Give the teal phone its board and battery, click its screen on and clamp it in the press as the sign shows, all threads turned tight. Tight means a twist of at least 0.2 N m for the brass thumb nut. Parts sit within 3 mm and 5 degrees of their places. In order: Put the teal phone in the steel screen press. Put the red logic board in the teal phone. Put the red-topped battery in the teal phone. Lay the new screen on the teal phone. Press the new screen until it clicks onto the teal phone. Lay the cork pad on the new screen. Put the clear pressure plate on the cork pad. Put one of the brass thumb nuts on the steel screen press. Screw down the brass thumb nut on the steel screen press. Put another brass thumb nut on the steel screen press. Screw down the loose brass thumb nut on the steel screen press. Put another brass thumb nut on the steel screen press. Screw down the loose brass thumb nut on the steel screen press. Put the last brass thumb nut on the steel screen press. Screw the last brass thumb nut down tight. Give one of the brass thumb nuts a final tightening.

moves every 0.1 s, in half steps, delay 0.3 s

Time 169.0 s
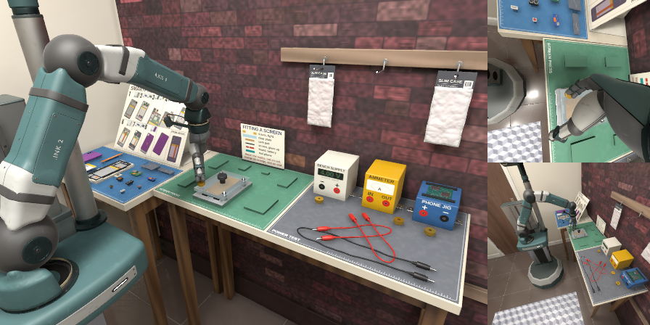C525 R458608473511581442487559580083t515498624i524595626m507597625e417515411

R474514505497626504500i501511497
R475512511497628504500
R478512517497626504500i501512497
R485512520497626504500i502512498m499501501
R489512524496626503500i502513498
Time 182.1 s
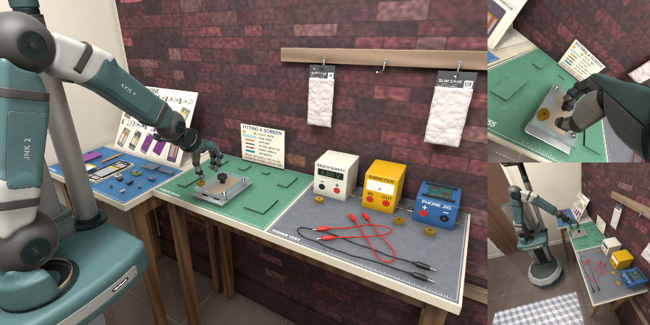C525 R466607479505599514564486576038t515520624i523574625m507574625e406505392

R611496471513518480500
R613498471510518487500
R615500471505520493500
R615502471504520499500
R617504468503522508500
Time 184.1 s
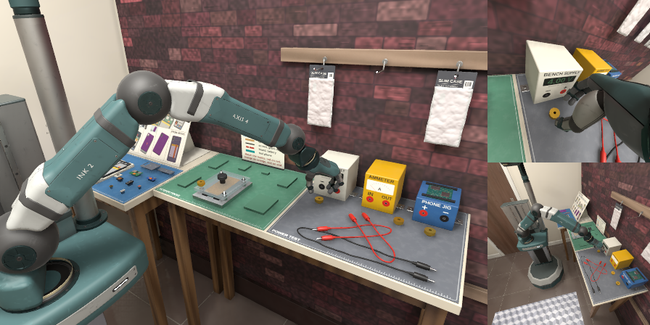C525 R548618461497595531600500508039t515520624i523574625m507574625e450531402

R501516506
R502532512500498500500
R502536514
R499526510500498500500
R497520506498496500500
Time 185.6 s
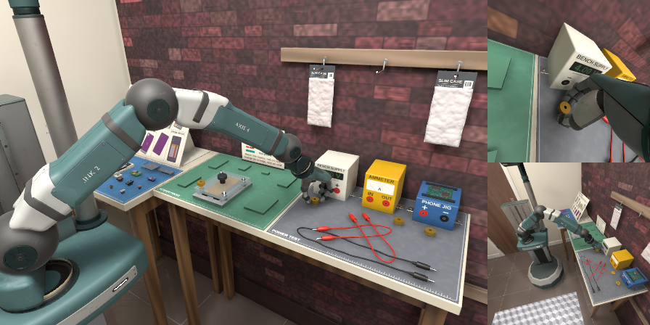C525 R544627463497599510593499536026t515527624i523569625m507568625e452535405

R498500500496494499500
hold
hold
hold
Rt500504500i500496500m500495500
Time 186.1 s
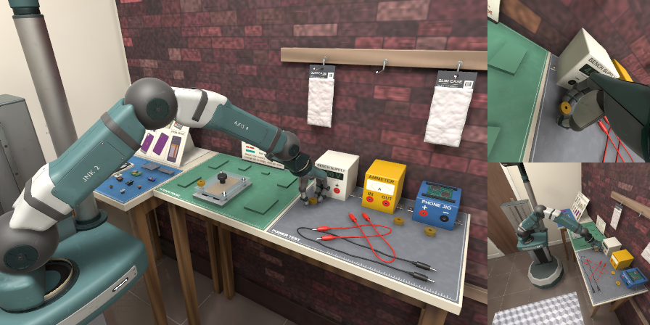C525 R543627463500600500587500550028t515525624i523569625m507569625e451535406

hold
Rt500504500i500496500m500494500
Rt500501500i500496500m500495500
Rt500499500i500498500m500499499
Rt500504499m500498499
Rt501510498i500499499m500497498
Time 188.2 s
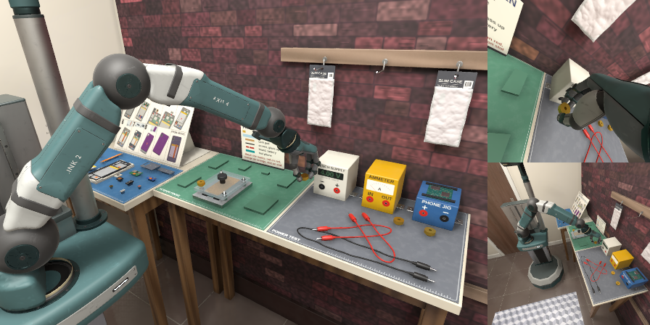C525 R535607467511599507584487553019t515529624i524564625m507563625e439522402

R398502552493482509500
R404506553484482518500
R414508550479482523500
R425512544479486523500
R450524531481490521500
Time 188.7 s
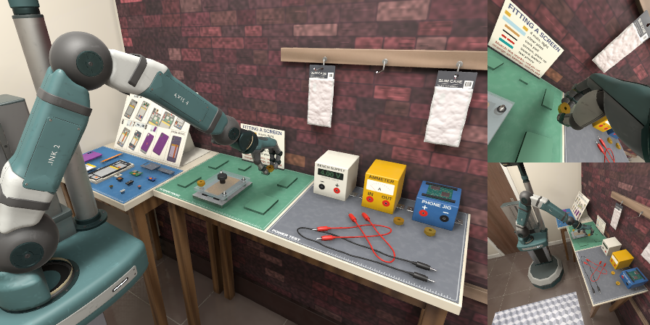C525 R509606478520596517573474563019t515529624i524564625m507563625e425513401

R472532518484494516500
R489524508491498509500
hold
hold
hold
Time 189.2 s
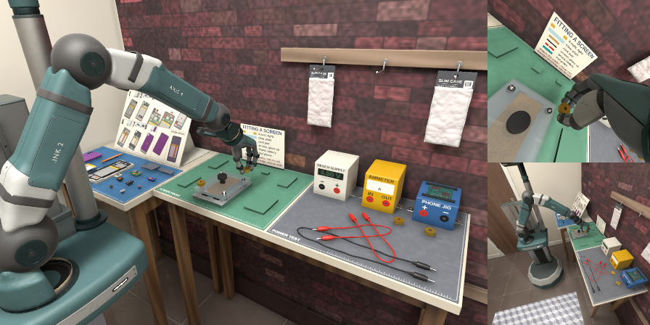C525 R493611486501600501568498574019t515529624i524564625m507563625e423515406

R495508511500498500500
R492516517
R494518515500498500500
R497514504
R498512500
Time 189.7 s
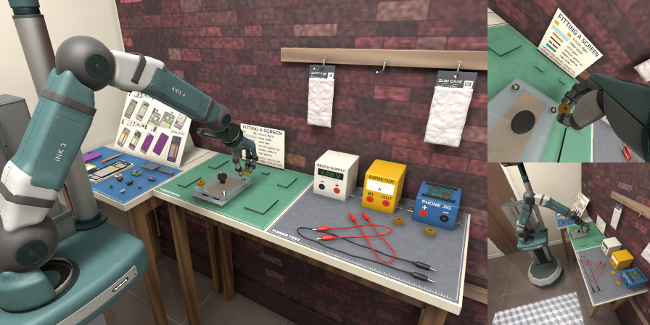C525 R492612488500600500567500574019t515529624i524564625m507563625e424516407

R500512500
R500510500
hold
Rm499497499
Rt501509498
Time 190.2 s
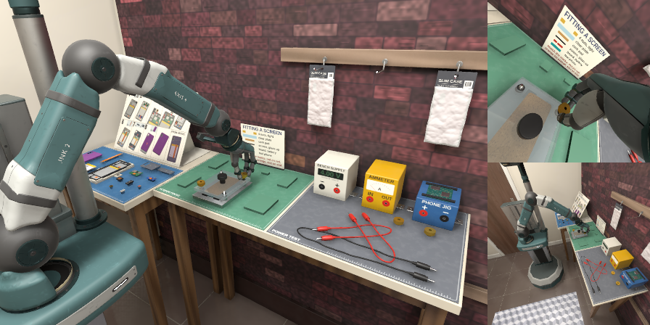C525 R491617489500600500567500575019t515529624i524564625m507562625e425517409

Rt500505499i500498499m500499499
Rt500502500i500499500m501499500
Rt500499500i500501500m501501500
Rt500497500i500503500m500503500
Rt500495500i500505500m500505500
R500500500t500494500i500506500m500508500
Rt500497500m500506500
hold
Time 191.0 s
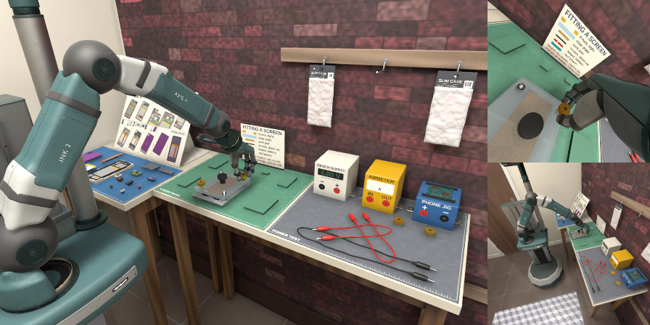C525 R491617489500600500567500575024t515526624i524565625m507564625e425517410

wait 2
R500498500i500501500m500501500
R500486500
R500474500i500501500
R500470500
R498472500496494499500t500494500i500506500m500506500
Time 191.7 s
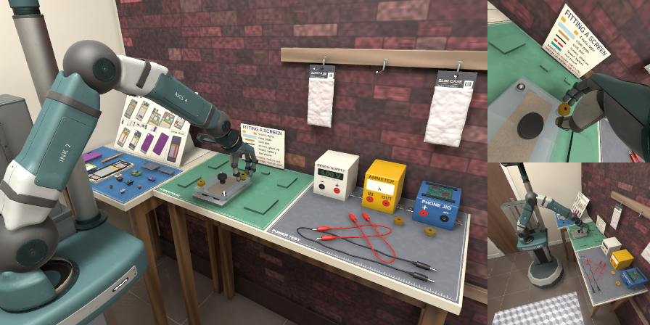C525 R491617489500600500567500575034t515522624i524571625m507572625e425517410

R492470503475464491500t500482500i500518500m500518500
R486466502452430486500t500477500i500523500m500522500
R488470502442410486500
R492478499444406487500
R496484499449404493500
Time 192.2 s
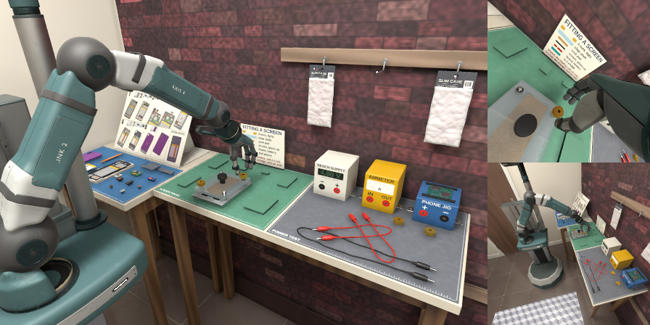C525 R491610489503600493559504581049t515515624i524579626m507580625e424516408

R498484498451400496500
R502484498454400500500
R504484497458398506500
R508484501463400511500
R510488503468400514500
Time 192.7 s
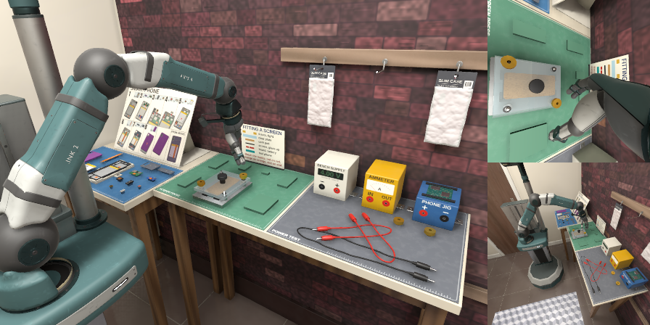C525 R490604488535586462484545588083t515498624i524596625m507595625e427522416

R508494503479400509500
R502500500492400503500
R497504496500400500500
R500506498500400500500
R502508500500400500500
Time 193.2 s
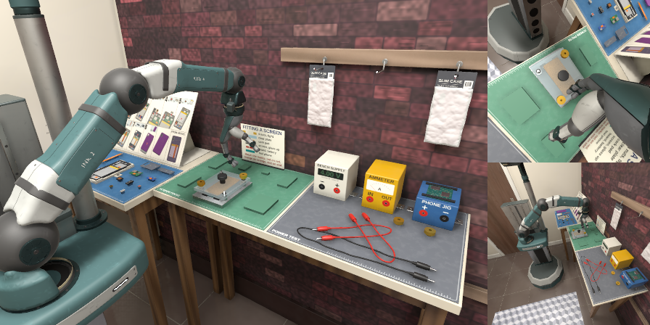C525 R493600489557580482424560525083t515498624i524596625m507595625e432532425

R500506500500408500500
R500504498500442500500
R500500498500478500500
hold
hold
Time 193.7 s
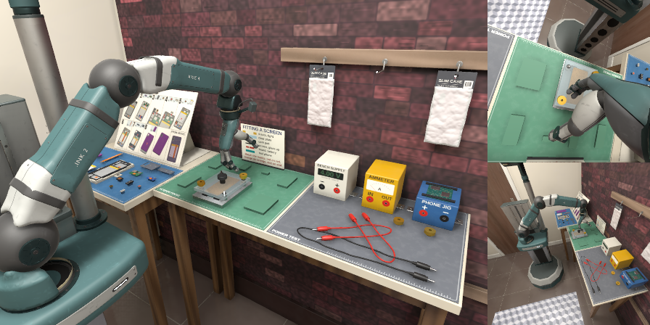C525 R493602491551580533433560457083t515498624i524596625m507595625e430527420

R520508515500502500500
R540516527
R533522522500502500500
R513520508
R500520500
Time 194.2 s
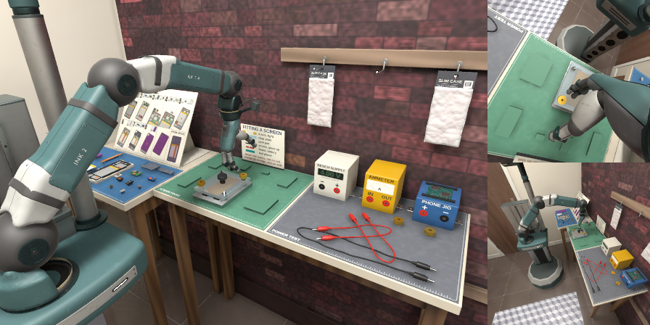C525 R495602493547580537437560451083t515498624i524596625m507595625e433531423

R500524498500508500500
R505518489500550500500
R510516483500594500500
R509514479500620498500i500505499m500502500
R507514475502626498500i501506499
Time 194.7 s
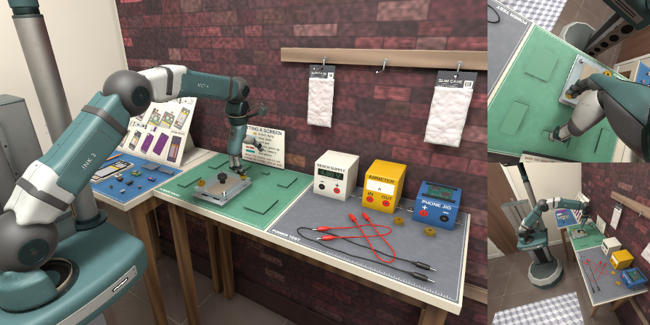C525 R498607494548580536436560452081t515498624i524594626m507595625e434533424

R501512474502626498500i501508499m500503501
R495514474502624498500i501508499
R489514475500624500500i501509499m500503501
R485514478500626500500i501509499
R480514483500626500500i501510499m500504501
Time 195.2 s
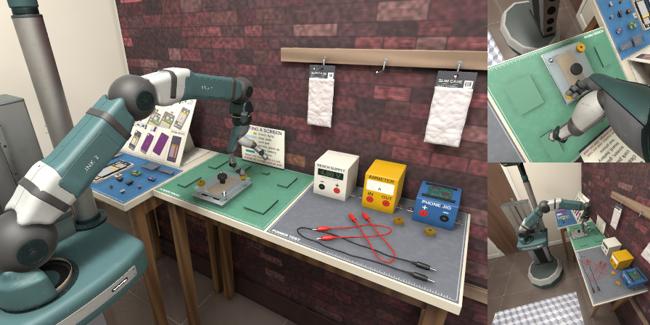C525 R498607487556580479425560527080t515498624i523592626m507595625e436536425

R476516487500626500500
R475516495498626502500i501510498
R474516499498626502500i502511498
R474516505498626502500
R477516511498626502500i501512497
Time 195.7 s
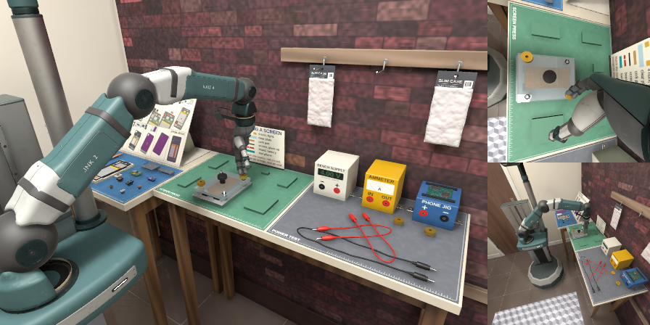C525 R492607481507580441492559580082t515498624i523593626m507596625e436534423

R480516517497626504500i501512497m499502500
R485516520497626504500
R491516523497624504500i501513496
R495516525497624504500
R501516526497626504500i502514497m498503501
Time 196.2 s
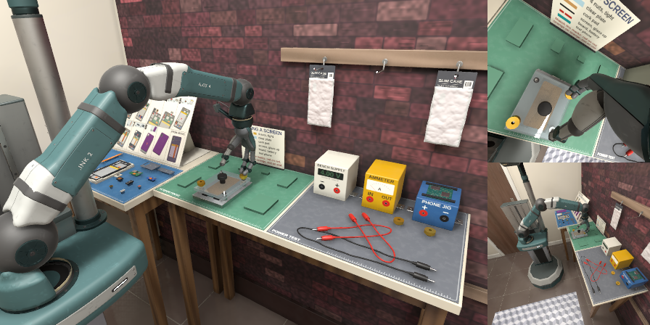C525 R484607485450581469569558543082t515498624i524593626m507596625e434530420

R507514523497626504500
R513516520499626504500i502514497
R517516518498626502500m499503501
R520516513498626502500
R523518509498626502500i502514497m499504500
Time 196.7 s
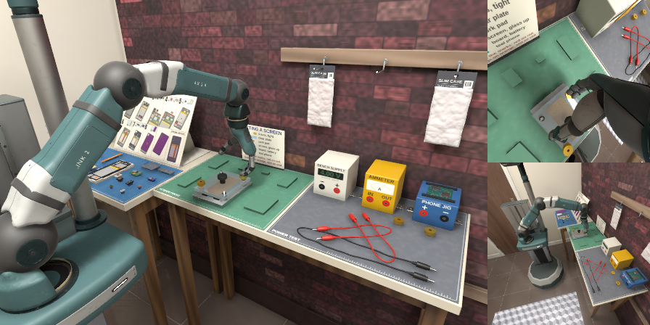C525 R484607495453580538564560451082t515498624i524595625m506596625e432528420

R525518503498626502500
R524514499498618502500
R516504498498576500500i502515496
R504492499500522500500
R488490502502458500500
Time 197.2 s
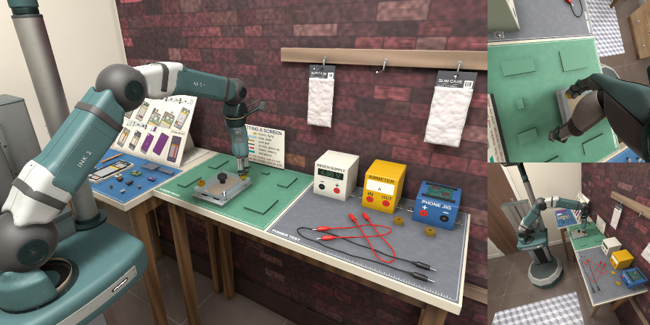C525 R492607498506580560492561421082t515498624i524595626m506596626e432530422

R478494503502406500500i500508498m501498500
R474498499502382500500i499498501m501497500
R473500496500378500500i498490503
R474500489500376500500i499488503
R476498485500376500500
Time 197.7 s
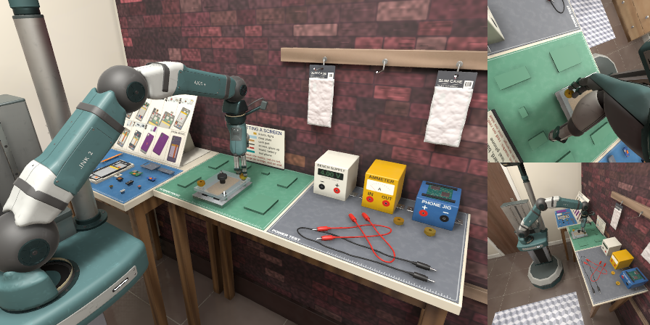C525 R492605498506580560492560420091t515498624i526609622m505599626e432530422

R481500478500376500500
R487500476500376500500
R492500473500376500500i500499500
R498500472500376500500
R504500471500376500500
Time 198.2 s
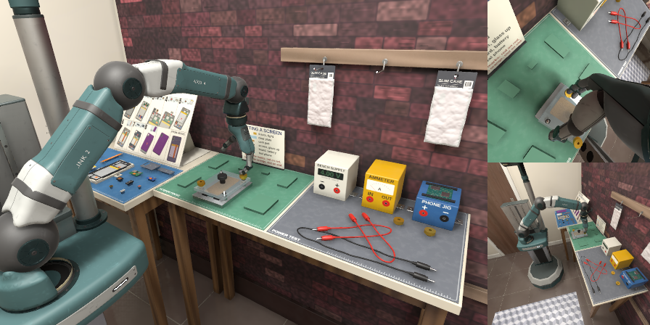C525 R483605493446580526572560465084t515498624i524597625m506597626e433528420

R509500475500376500500
R515500478500376500500
R518500482500384500500
R513500488500426500500
R505500495500470500500
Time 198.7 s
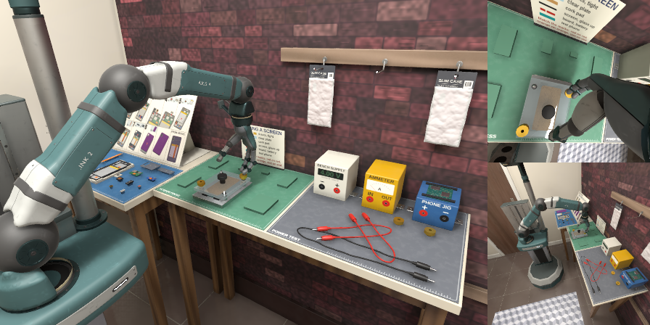C525 R483605485449580468568560542083t515498624i524596625m506597626e434530420

hold
hold
R510500497500452500500
R522500495500402500500
R526500499500378500500
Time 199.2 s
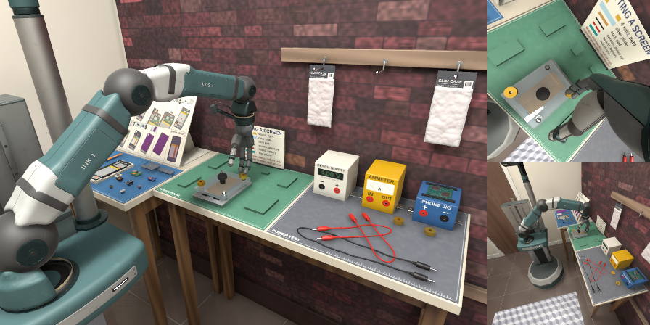C525 R487605481474580446535560572083t515498624i524596625m506597626e436532421

R527498503500376500500
R525500509500376500500
R522500515500376500500
R519500520500376500500
R513498522500376500500
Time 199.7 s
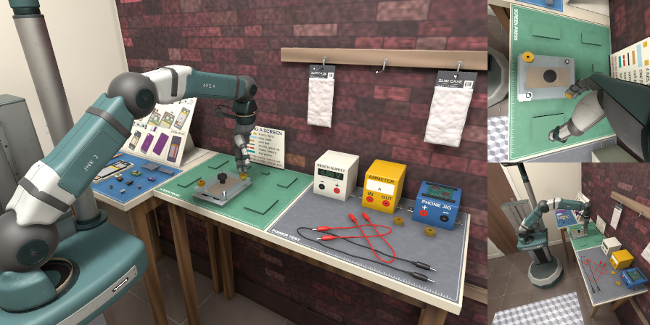C525 R494605481520580443474560576083t515498624i524596625m506597626e436535423

R507500525500376500500
R504500528500376500500
R496500527500376500500
R491502525500386500500
R492512517500426500500
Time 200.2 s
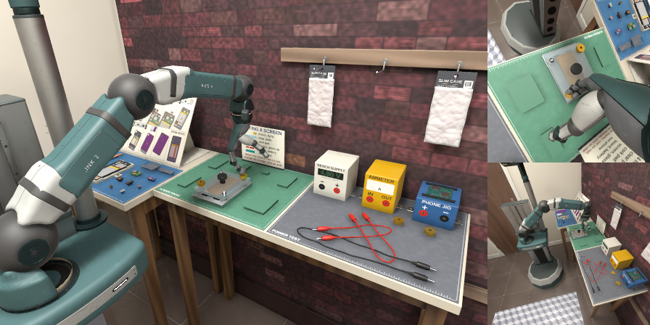C525 R500606488560580493421560510083t515498624i524596625m506597626e435535425

R499524504500478500500
R505520489500544500500
R512516480500596500500i500502500
R511514476500622500500
R506514473500626498500i500506499
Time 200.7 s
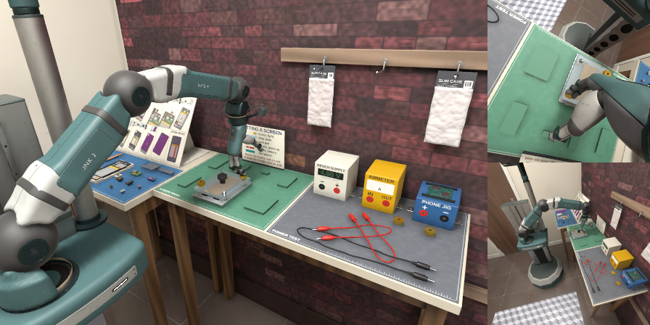C525 R498607495548580536436560452082t515498624i524594625m506595626e434533424

R500514472502626498500i501507499m501503500
R494514473502626498500i501508499
R489514475500626500500i501509499m502504500
R485514478500626500500
R480514483500626500500i502510498
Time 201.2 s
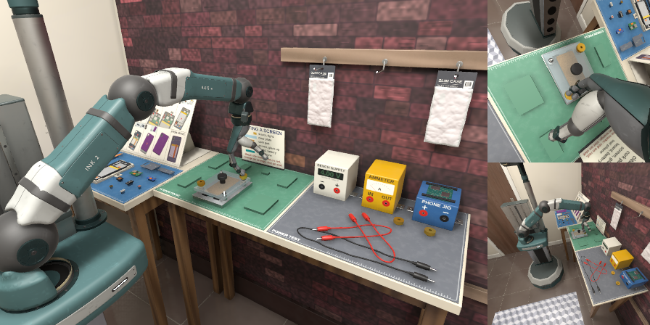C525 R498607487557580480425560526080t515498624i523592626m505594625e436536425

R476514487500626500500i502511498
R473514494498626502500m501503501
R472514500498626502500i501511498
R473516506498626502500i501512498
R475516511499628504500
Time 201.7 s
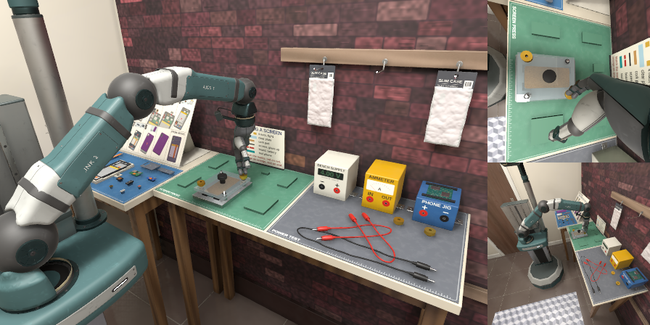C525 R492607481508580441492559580081t515498624i524593626m507596625e436534423

R480516517497628504500
R485516522497626504500i502512497
R489516526497626504500i502513496
R496516527497626504500
R502516528497626504500i502513497
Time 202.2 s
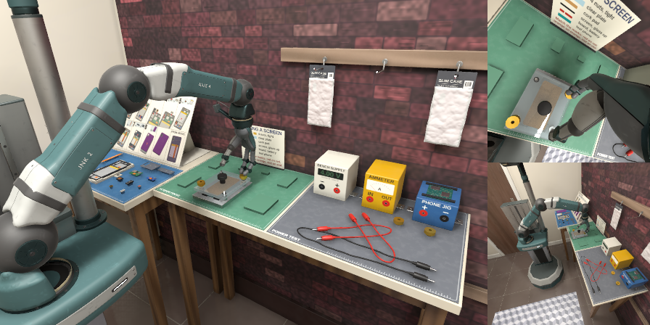C525 R483607486447581475573558536082t515498624i524593626m507596625e434529420

R507516525499626504500i502513497m500504500
R513516522498626502500
R519516520498626502500i502513497
R524516515498628502500
R525516509498628502500
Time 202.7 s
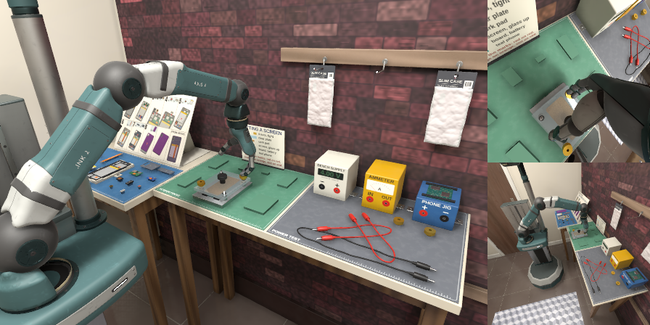C525 R484607494450580532569560459082t515498624i524595625m507596625e432528420

R527516503498626502500i501514497m499503500
R526514499498618502500m499503501
R518502498500578500500m498503501
R506490499500524500500
R490490499500458500500
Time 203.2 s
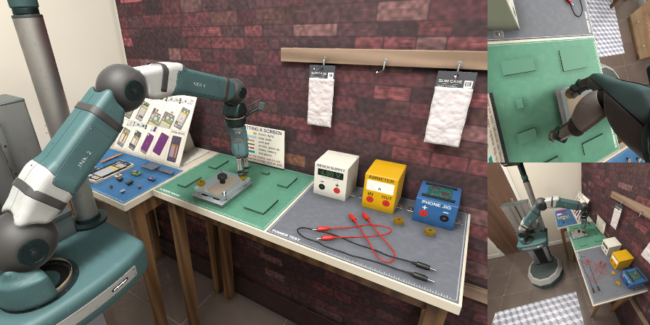C525 R493607498512580559484560422083t515498624i524595625m507596625e433531423

R478496503502408500500m500498499
R474498499502382500500i499492502m501497499
R473500496500376500500i499489503
R476500489500376500500i499490502
R478500487500386500500
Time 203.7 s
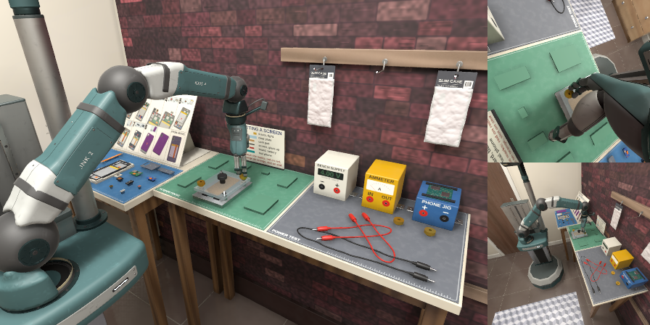C525 R492606498506580560492560420090t515498624i525608622m505598626e432530422

R484500488500426500500
R493500495500470500500
hold
hold
R497500490500452500500
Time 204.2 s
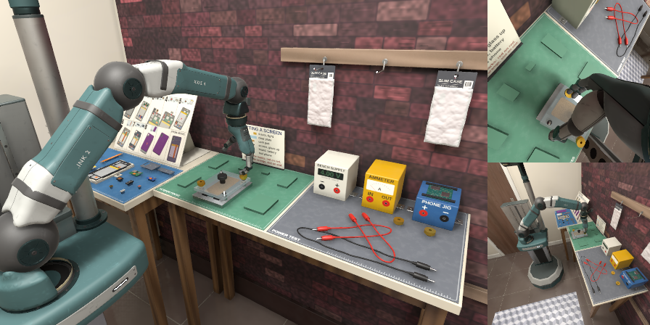C525 R484606495454580538561560449083t515498624i524596625m506596625e432528420

R491500479500402500500
R494500473500378500500
R498500472500376500500
R503500473500376500500
R509500475500376500500
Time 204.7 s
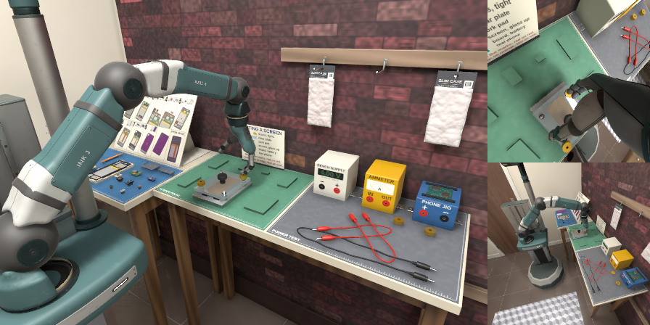C525 R483606492443580519575560474083t515498624i524596625m506596625e433529420

R515498478500376500500
R519500479500376500500
R524500485500376500500
R527500490500376500500
R526500499500376500500
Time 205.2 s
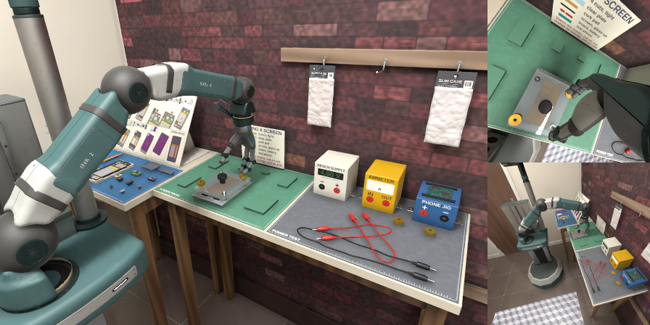C525 R485606483457580457556560557083t515498624i524596625m506596625e435531421

R527500504500376500500
R525500509500376500500
R522500513500376500500
R517498520500376500500
R513500524500376500500
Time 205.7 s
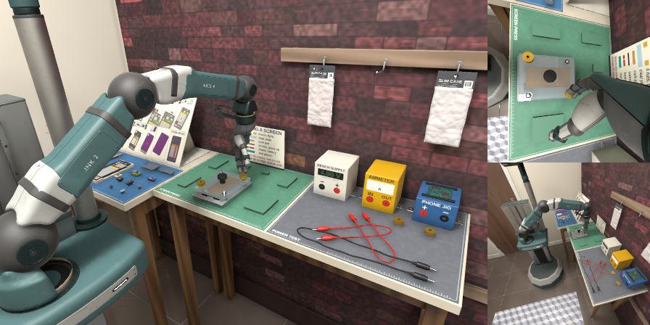C525 R494606481520580443474560576083t515498624i524596625m506596625e437535423

R510500527500376500500
R503500526500376500500
R496498527500376500500
R491502525500386500500
R492514515500426500500
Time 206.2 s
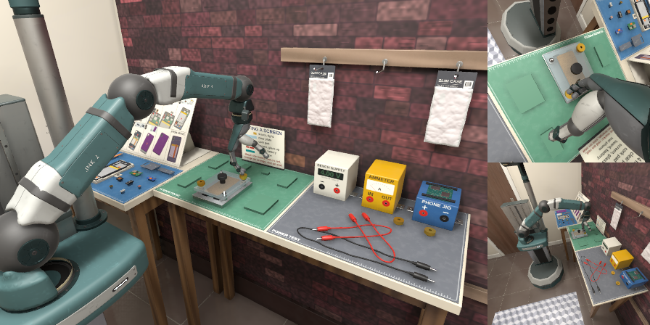C525 R500606489560580500420560501083t515498624i524596625m506596625e435535425

R496524503500480500500
R505520489500544500500
R512516482500596500500
R511514476500620500500
R506514473502626498500i501505500m500502501
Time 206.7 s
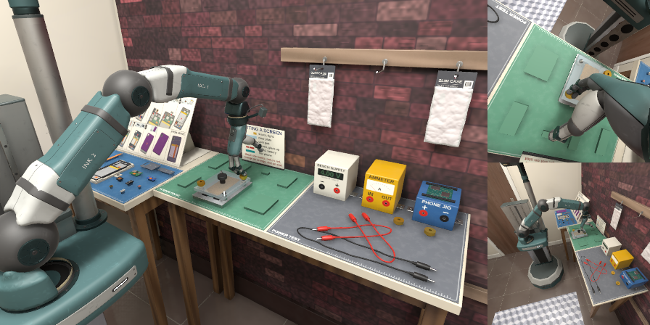C525 R498607494548580536436560452082t515498624i524594625m506596625e434533424

R501514474502626498500i501506500
R496514472500628498500i501507500m501503501
R491514475500628500500i501508499
R485514478500626500500i502508499
R480516483500626500500i502509499
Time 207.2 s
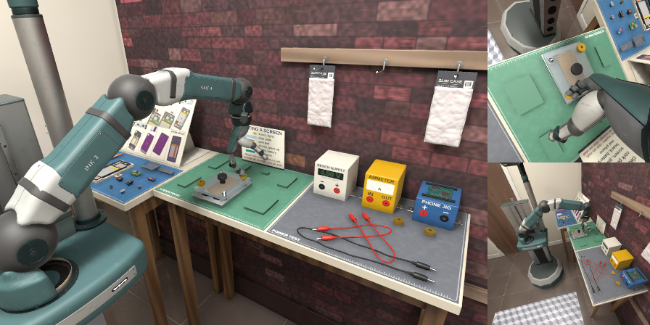C525 R498608486554580474428560535080t515498624i523592626m506595625e436536425

R476516487500626500500i502509498
R475516491498626502500i502510498
R473516497498626502500
R474516505498626502500i502510498m500502501
R475516511499628504500i501511498
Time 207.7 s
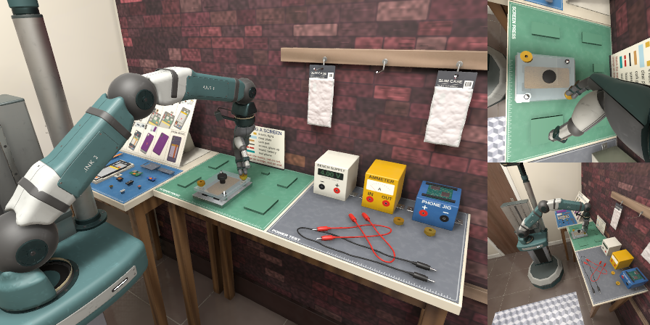C525 R492607481508580441492559580081t515498624i524593626m507596625e436534423

R480516517497628504500
R483516520497626504500i501511497
R489516524497626504500i502512497
R495516525497626504500i502512497
R501516526497628504500
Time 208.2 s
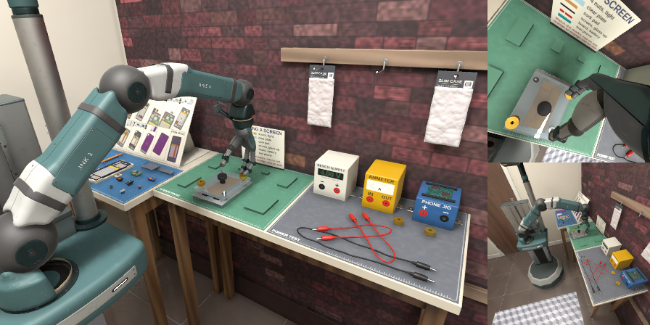C525 R484607485451581469568558544082t515498624i524594626m507596626e434530420

R507516525497626504500i502512497m499503500
R513516524497626504500
R517518520498626502500
R522518515498628502500i502512497
R523518509498628502500
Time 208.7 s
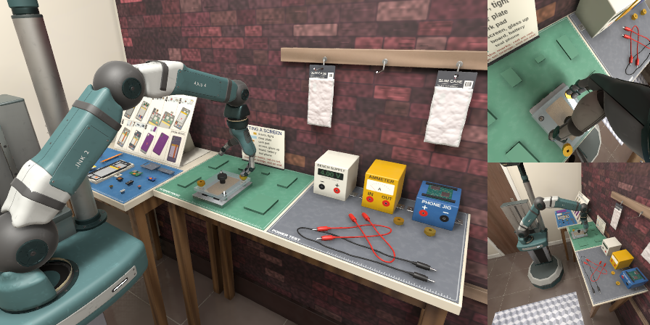C525 R484607495453580538564560452083t515498624i524595625m507596625e432529420

R527518503498628502500
R524518499500618500500
R516516498500576500500i501513497
R508516501500532500500i501514497
hold
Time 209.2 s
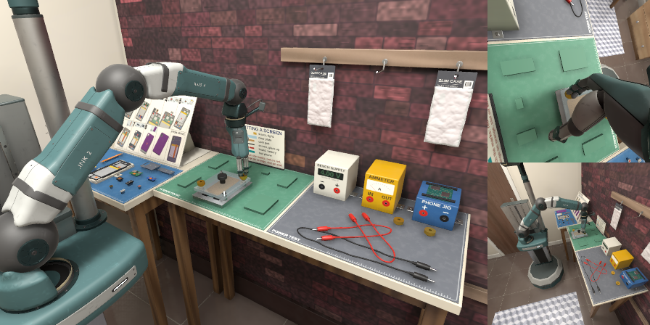C525 R492607498506580560492560421082t515498624i524594625m507596625e433530422

hold
R500502502
R498492502502494500500i501514497
R488490502502452500500m499501500
R478494501502406500500i501507498m500499500
